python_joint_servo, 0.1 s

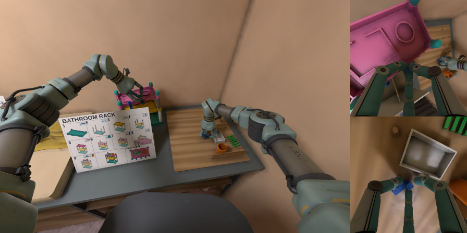R joints 77 16 -103 49 -120 88 9, 617 -192 28, -3 -12 -99, -100 -3 3, 28, tips 0 -22 147, 19 11 146, -19 11 146. L joints 86 37 -76 66 -110 84 -58, 688 223 273, 32 -39 -86, 42 -76 50, 6, tips 0 9 146, 11 -5 146, -11 -5 146. Torso joints 481. Base. Head 2 43. Camera 110 4 671, 73 2 -69, 3 -100 0
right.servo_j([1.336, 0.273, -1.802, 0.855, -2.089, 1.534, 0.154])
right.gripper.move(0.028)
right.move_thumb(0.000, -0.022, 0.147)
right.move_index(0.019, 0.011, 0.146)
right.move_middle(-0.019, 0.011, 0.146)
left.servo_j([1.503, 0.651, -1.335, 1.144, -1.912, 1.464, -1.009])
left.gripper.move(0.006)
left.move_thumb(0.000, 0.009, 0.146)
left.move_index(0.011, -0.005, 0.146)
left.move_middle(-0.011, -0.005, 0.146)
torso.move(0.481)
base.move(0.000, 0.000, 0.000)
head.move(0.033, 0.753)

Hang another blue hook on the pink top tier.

right.servo_j([1.334, 0.269, -1.802, 0.845, -2.087, 1.534, 0.148])
left.servo_j([1.489, 0.654, -1.335, 1.147, -1.912, 1.453, -1.008])
left.gripper.move(0.000)
left.move_thumb(0.000, 0.008, 0.145)
left.move_index(0.000, -0.003, 0.141)
left.move_middle(-0.002, -0.005, 0.142)
